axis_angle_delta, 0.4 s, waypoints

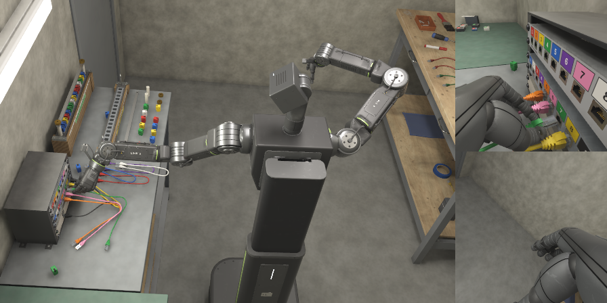R 545 -159 354, 0 0 -100, 100 0 0, 81, tips 13 -10 103, 18 89 104, 3 90 105, -11 90 102, -24 88 86. L 55 795 103, -3 66 -75, 100 4 0, 3, tips 14 -28 104, 13 -49 105, 6 -38 52, -8 -36 47, -18 -35 43. Base. Camera -1159 343 1588, 70 -7 -71, -2 -100 8

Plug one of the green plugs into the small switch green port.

right position: 0.0 0.0 0.0; rotation: 0.76 -0.54 -0.37 0.1
left position: 0.0 0.0 0.0; gripper: 0.0; thumb: 0.2 -1.3 -0.4; index: 0.2 1.3 -0.4; ring: 0.0 0.0 0.0; little: 0.0 0.0 0.0
base: 0.0 0.0 0.0
